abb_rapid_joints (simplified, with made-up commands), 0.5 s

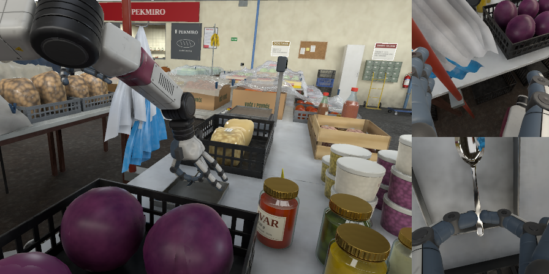R joints 101 31 48 75 101 48 -92, 652 -266 70, 22 0 -97, 66 -73 15, 1, tips 0 -13 128, 23 91 138, 0 7 131, -23 91 139. L joints 139 58 43 144 50 11 -42, 407 58 338, 39 -80 -46, -92 -39 -11, 126, tips 0 76 145, 23 -74 147, 0 -74 147, -23 -74 147. Torso joints 284. Camera 348 -906 421, 45 85 -29, 89 -45 6
T_ROB_R: MoveAbsJ [101.4,31.2,48.2,75.3,100.9,48.1,-92.1], v10, fine, tool0;
T_ROB_R: g_MoveTo 1.4;
T_ROB_R: Set_thumb [0.0,-12.5,128.4];
T_ROB_R: Set_index [23.0,90.6,137.6];
T_ROB_R: Set_middle [0.0,6.6,131.0];
T_ROB_R: Set_ring [-23.0,90.7,138.8];
T_ROB_L: MoveAbsJ [138.7,58.2,43.0,143.8,50.2,11.1,-42.1], v10, fine, tool0;
T_ROB_L: g_MoveTo 126.1;
T_ROB_L: Set_thumb [0.0,75.8,144.9];
T_ROB_L: Set_index [23.0,-74.1,146.5];
T_ROB_L: Set_middle [0.0,-74.1,146.5];
T_ROB_L: Set_ring [-23.0,-74.1,146.5];
Set_torso [283.7];

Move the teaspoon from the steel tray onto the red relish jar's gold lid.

T_ROB_R: MoveAbsJ [109.4,36.8,48.1,73.9,103.1,54.5,-88.3], v300, fine, tool0;
T_ROB_R: g_MoveTo 0.0;
T_ROB_R: Set_thumb [0.0,-10.7,127.3];
T_ROB_R: Set_index [23.0,90.2,137.8];
T_ROB_R: Set_middle [0.0,3.6,129.5];
T_ROB_R: Set_ring [-23.0,95.1,135.9];
